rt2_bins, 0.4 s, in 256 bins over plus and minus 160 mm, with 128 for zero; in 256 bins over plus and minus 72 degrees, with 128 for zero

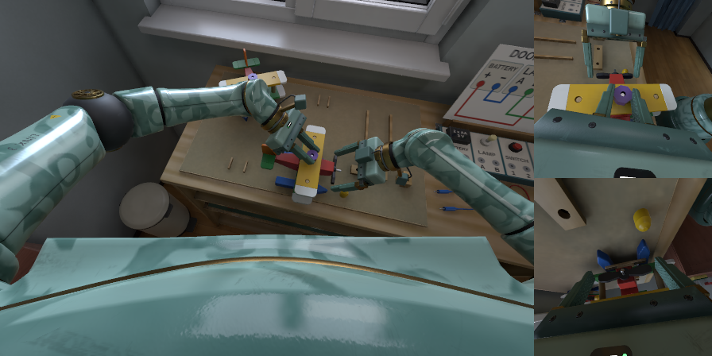R 375 -202 874, 14 63 -77, -98 22 1, 106. L 393 -119 929, -37 -73 -57, -89 46 0, 29. Base. Camera 104 0 1419, 41 0 -91, 0 -100 0

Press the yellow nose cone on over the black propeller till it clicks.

0 126 121 132 128 128 128 10 128 128 128 128 128 128 211 128 128 128
